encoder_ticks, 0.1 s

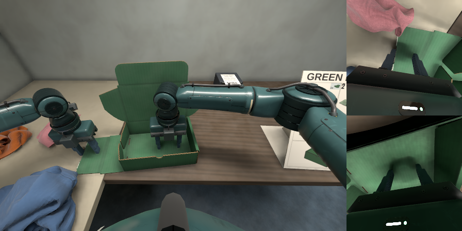R joints 83 12 -93 90 84 -86 73, 433 16 15, 0 0 -100, 9 -100 0, 60. L joints 73 67 -81 113 83 -83 51, 408 292 16, 1 -7 -100, 10 -99 7, 45. Torso joints 309. Base. Head 0 42. Camera 111 -1 444, 75 0 -67, 0 -100 0
2998,2181,987,3068,3001,1075,2879,60,2877,2811,1122,3333,2997,1106,2632,45,309,0,0,2048,2048,2526

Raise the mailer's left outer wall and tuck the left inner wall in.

2985,2177,978,3057,2991,1089,2874,60,2875,2801,1121,3327,2996,1107,2636,45,308,0,0,2048,2049,2525
